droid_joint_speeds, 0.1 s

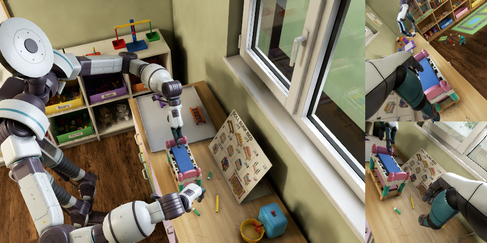R joints 64 51 -31 88 88 -69 -38, 777 -334 274, 8 13 -99, 56 81 15, 40, tips 22 28 153, 33 88 154, 9 88 154. L joints 75 46 -58 106 83 -63 -23, 667 85 241, 1 -6 -100, -30 95 -6, 84, tips 21 13 152, 21 -130 153, 9 -53 96. Torso joints 495. Base. Camera 843 -1106 1564, -8 70 -71, 100 6 -5

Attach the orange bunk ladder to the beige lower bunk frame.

[0.00, 0.00, 0.00, 0.02, -0.01, 0.00, 0.01, 0.66, 0.000, 0.000, 0.000, 0.000, 0.000, 0.000, 0.000, 0.000, 0.000, -0.03, 0.22, 0.06, 0.13, -0.21, 0.05, 0.39, 0.36, 0.002, -0.036, -0.002, -0.003, 0.036, 0.008, 0.000, 0.000, 0.000, 0.000, 0.000, 0.000, 0.00]
